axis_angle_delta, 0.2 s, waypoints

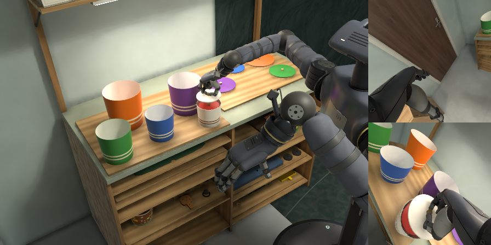R 473 -460 147, 0 -1 -100, 78 -62 0, 2, tips 18 34 105, 18 58 108, 7 45 63, -10 43 56, -22 41 51. L 521 322 405, 0 0 -100, -100 0 0, 96, tips 15 12 123, 21 -106 124, 4 -106 125, -13 -107 122, -28 -104 102. Base. Camera 705 957 1056, -6 -80 -59, -99 12 -6

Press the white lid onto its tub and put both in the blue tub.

right position: 0.3 0.1 -0.1; rotation: 0.21 0.62 0.76 0.3; gripper: 0.0; thumb: 0.0 0.3 -0.2; index: 0.1 -0.4 -0.2; middle: 0.0 0.0 0.0; ring: 0.0 0.0 0.0; little: 0.1 -0.1 0.1
left position: 0.0 0.0 0.0; rotation: -0.23 -0.87 -0.44 0.1
base: 0.0 0.0 0.0
